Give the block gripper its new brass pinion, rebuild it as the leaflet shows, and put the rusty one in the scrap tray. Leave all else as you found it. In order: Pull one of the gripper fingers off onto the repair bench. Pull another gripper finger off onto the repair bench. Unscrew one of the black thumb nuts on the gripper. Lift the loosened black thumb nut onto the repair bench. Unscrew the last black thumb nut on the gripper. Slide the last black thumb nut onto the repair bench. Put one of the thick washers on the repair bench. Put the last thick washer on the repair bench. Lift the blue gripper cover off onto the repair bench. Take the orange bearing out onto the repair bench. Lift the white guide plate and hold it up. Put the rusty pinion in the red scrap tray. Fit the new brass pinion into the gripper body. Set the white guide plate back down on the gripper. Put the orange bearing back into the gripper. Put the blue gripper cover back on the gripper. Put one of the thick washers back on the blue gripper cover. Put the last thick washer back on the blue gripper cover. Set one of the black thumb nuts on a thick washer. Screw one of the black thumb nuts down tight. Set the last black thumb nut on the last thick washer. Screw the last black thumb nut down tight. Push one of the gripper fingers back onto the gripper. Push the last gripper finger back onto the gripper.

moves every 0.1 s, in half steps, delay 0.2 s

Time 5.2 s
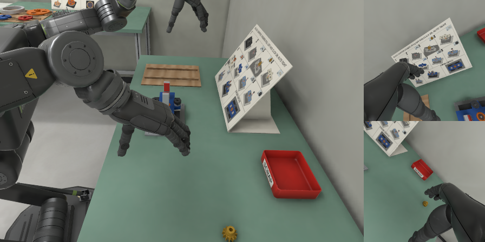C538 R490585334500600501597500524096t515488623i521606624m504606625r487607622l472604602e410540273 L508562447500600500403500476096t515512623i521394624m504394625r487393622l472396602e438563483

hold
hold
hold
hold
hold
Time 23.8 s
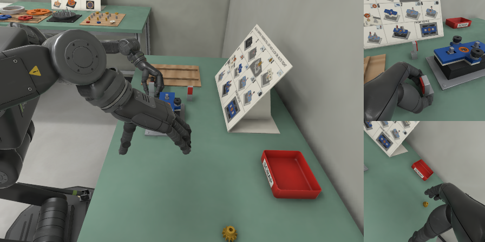C538 R490585335500600500597500524096t515488623i521606624m504606625r487607622l472604602e410540273 L475636465500582442400501502017t516471624i524439626m506439625r490457556l478458551e380612524

Lt500501500i500498500m500498500
Lt500502500i500497500m500497500
Lt500507500i500491500m500491500r500500503l500501503
Lt500506500r500501504
Lt500503500r500502507l501502506
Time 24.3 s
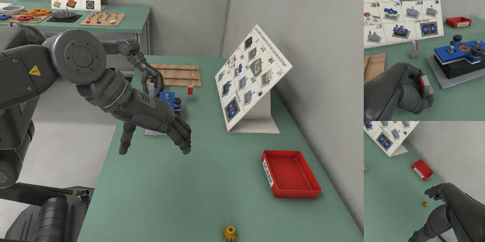C538 R490585335500600500597500524096t515488623i521606624m504606625r487607622l472604602e410540273 L475636465500582442400501502023t516474625i524436626m506436625r490457556l478458551e380612524

Ll500501503
Lr500500504l501502503
Lr500500502l501501503
Lr500500502
hold
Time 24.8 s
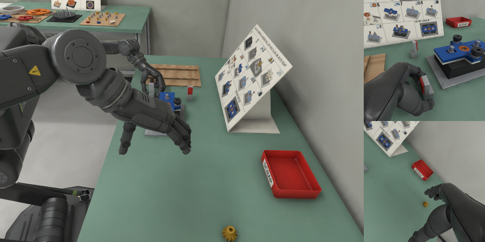C538 R490585335500600500597500524096t515488623i521606624m504606625r487607622l472604602e410540273 L475636465500582442400501502036t515478625i524428626m506428625r490459564l478461557e380612524

Lr500501501l500500501
hold
Lr500500501
hold
hold
hold
L500500497
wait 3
E493503
